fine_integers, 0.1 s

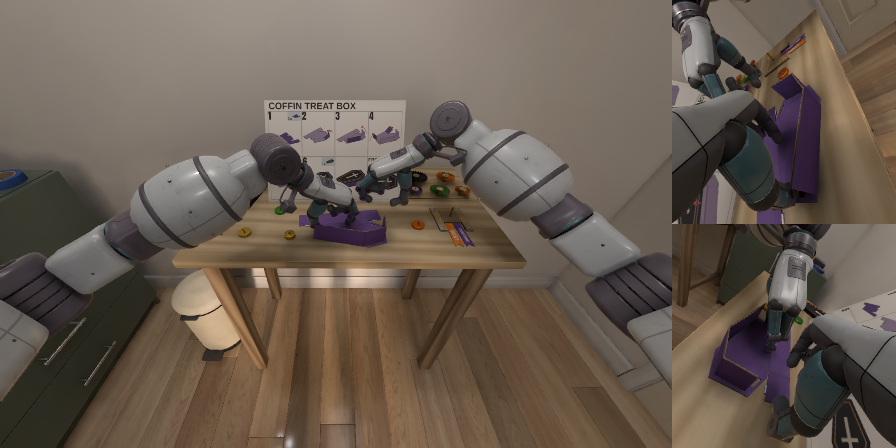R 807 -125 57, 2 11 -99, 7 99 11, 29, tips 24 23 135, 25 91 135, 9 54 93. L 761 4 20, 20 2 -98, -31 95 -4, 41, tips 16 -16 151, 22 -101 153, 8 -54 93. Base. Head 0 40. Camera 253 0 445, 77 0 -64, 0 -100 0
80655,-12501,5721,1119,31232,1693,2936,2404,2289,13488,2469,9092,13514,852,5438,9334,76139,432,1998,-4609,29066,-191,4099,1650,-1625,15129,2186,-10083,15274,842,-5445,9340,0,0,0,-49,6990

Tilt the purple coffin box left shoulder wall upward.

83141,-11754,3013,1410,31243,2289,2775,2404,2492,13336,2480,9097,13509,852,5436,9320,76276,437,509,-4548,29185,-2,4749,1745,-1334,15232,2281,-10760,15355,868,-5421,9272,-1,11,-2,-69,6989
